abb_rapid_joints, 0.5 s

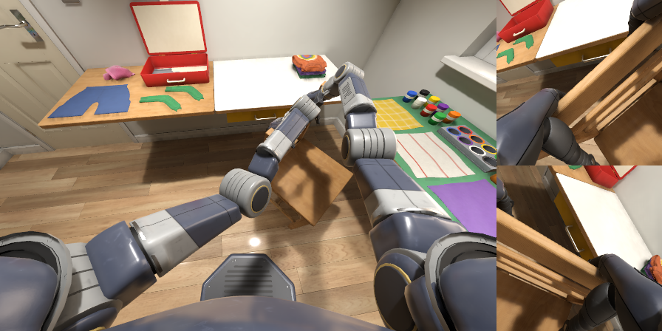R joints 13 81 -12 9 35 -67 -56, 737 -272 838, -1 -13 -99, 78 62 -9, 96, tips 15 -12 123, 21 105 125, 4 106 125, -12 107 121, -28 104 102. L joints -45 72 23 23 131 78 -102, 616 -148 812, -1 -19 -98, -80 -58 12, 96, tips 15 12 123, 21 -104 125, 4 -106 126, -12 -107 121, -28 -104 102. Torso joints 477. Base. Head 0 54. Camera 104 3 1329, 58 0 -81, 0 -100 0
T_ROB_R: MoveAbsJ [12.7,81.4,-12.4,9.1,35.0,-66.9,-56.2], vmax, fine, tool0;
T_ROB_R: g_MoveTo 96.0;
T_ROB_R: Set_thumb [15.3,-12.4,123.0];
T_ROB_R: Set_index [21.1,104.7,124.6];
T_ROB_R: Set_middle [4.0,106.0,125.2];
T_ROB_R: Set_ring [-12.5,107.0,121.4];
T_ROB_R: Set_little [-28.1,104.3,102.2];
T_ROB_L: MoveAbsJ [-45.1,72.2,22.8,23.2,131.5,77.9,-102.5], vmax, fine, tool0;
T_ROB_L: g_MoveTo 96.0;
T_ROB_L: Set_thumb [14.9,11.9,123.1];
T_ROB_L: Set_index [21.4,-104.0,124.8];
T_ROB_L: Set_middle [3.8,-106.0,125.8];
T_ROB_L: Set_ring [-12.4,-106.8,121.5];
T_ROB_L: Set_little [-28.1,-104.1,102.4];
Set_torso [477.5];
Set_base [0.0,0.0,0.0];
Set_head [0.1,54.4];

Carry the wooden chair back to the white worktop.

T_ROB_R: MoveAbsJ [13.1,80.3,-12.7,8.1,34.2,-67.6,-55.8], vmax, fine, tool0;
T_ROB_R: Set_thumb [15.3,-12.6,123.5];
T_ROB_R: Set_index [21.5,106.1,124.4];
T_ROB_R: Set_middle [4.3,105.8,125.0];
T_ROB_R: Set_ring [-12.4,106.8,121.6];
T_ROB_R: Set_little [-27.8,105.0,102.3];
T_ROB_L: MoveAbsJ [-46.0,69.4,23.1,26.8,131.9,76.8,-101.7], vmax, fine, tool0;
T_ROB_L: Set_thumb [15.0,12.1,123.2];
T_ROB_L: Set_index [21.2,-105.2,124.4];
T_ROB_L: Set_middle [3.9,-106.2,125.7];
T_ROB_L: Set_ring [-12.3,-106.8,121.5];
T_ROB_L: Set_little [-28.3,-104.3,102.0];
Set_torso [475.7];
Set_base [0.0,-0.2,0.0];
Set_head [0.2,54.4];
